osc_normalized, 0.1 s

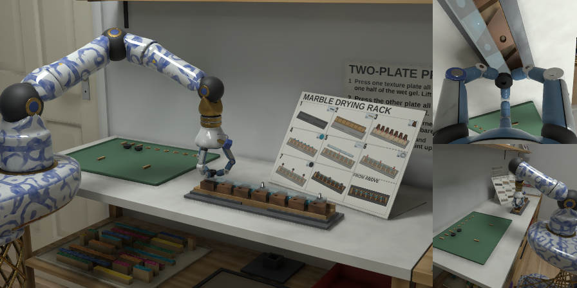R 417 -353 59, 0 0 -100, -57 82 0, 26, tips 0 -21 132, 17 10 131, -19 12 132. Base. Camera -944 -1295 597, 80 54 -26, 56 -83 -1

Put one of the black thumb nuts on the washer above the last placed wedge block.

[0.005, 0.003, 0.006, 0.000, 0.000, 0.126, 0.65, 0.000, -0.018, 0.006, 0.001, 0.003, 0.009, -0.006, 0.013, 0.012, 0.000, 0.000, 0.000]
